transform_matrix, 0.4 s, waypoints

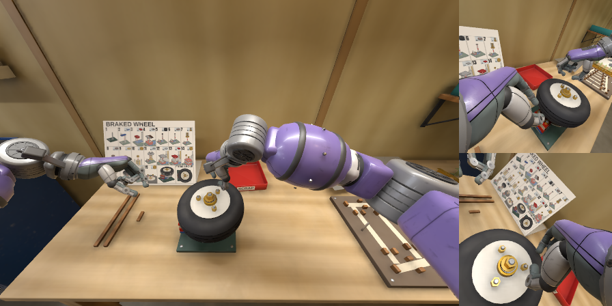R 497 36 1025, 1 0 -100, 85 53 1, 13, tips 17 27 106, 17 66 108, 7 44 74, -10 40 66. L 454 247 1046, -32 -67 -67, -90 43 0, 9, tips 15 -30 125, 15 -64 125, 6 -44 74, -10 -40 66. Base. Head 0 34. Camera 164 0 1359, 83 0 -56, 0 -100 0
right matrix: -0.530 0.848 0.005 0.497 0.848 0.530 0.002 0.036 -0.001 0.006 -1.000 1.025; gripper: 0.013; thumb: 0.017 0.027 0.106; index: 0.017 0.066 0.108; middle: 0.007 0.044 0.074; ring: -0.010 0.040 0.066
left matrix: -0.282 -0.904 -0.321 0.454 -0.603 0.427 -0.674 0.247 0.746 0.003 -0.666 1.046; gripper: 0.009; thumb: 0.015 -0.030 0.125; index: 0.015 -0.064 0.125; middle: 0.006 -0.044 0.074; ring: -0.010 -0.040 0.066
base: 0.000 0.000 0.000
head: 0.001 0.600

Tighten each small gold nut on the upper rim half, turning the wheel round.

right matrix: -0.529 0.849 0.006 0.497 0.849 0.529 0.002 0.036 -0.002 0.006 -1.000 1.029; gripper: 0.016; thumb: 0.018 0.024 0.111; index: 0.016 0.071 0.114
left matrix: -0.282 -0.904 -0.320 0.454 -0.603 0.427 -0.674 0.247 0.746 0.004 -0.666 1.046; thumb: 0.014 -0.029 0.124
